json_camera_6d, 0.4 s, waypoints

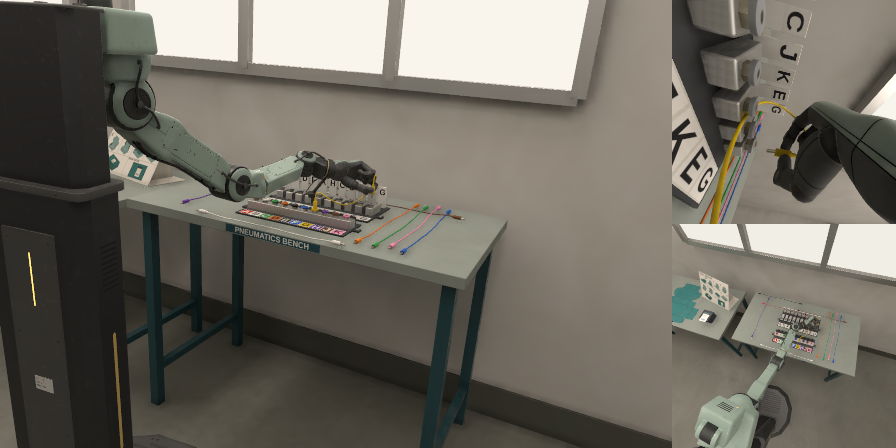R 136 -116 1829, 83 51 -21, 46 -42 79, 0, tips 21 43 128, 26 67 130, 8 54 76, -13 51 67. Base. Camera 1400, 7 -95 -31
{"arm": {"position": [0.136, -0.116, 1.829], "rotation": [-0.316, 0.750, 0.581, 0.456, -0.417, 0.786], "gripper": 0.000, "thumb": [0.021, 0.043, 0.128], "index": [0.026, 0.067, 0.130], "middle": [0.008, 0.054, 0.076], "ring": [-0.013, 0.051, 0.067]}, "base": [0.000, 0.000, 0.000]}

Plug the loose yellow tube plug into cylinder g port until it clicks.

{"arm": {"position": [0.135, -0.109, 1.831], "rotation": [-0.318, 0.750, 0.580, 0.454, -0.416, 0.788], "gripper": 0.000, "thumb": [0.024, 0.059, 0.119], "index": [0.028, 0.052, 0.121], "middle": [0.008, 0.054, 0.076], "ring": [-0.013, 0.051, 0.067]}, "base": [0.001, 0.000, 0.000]}
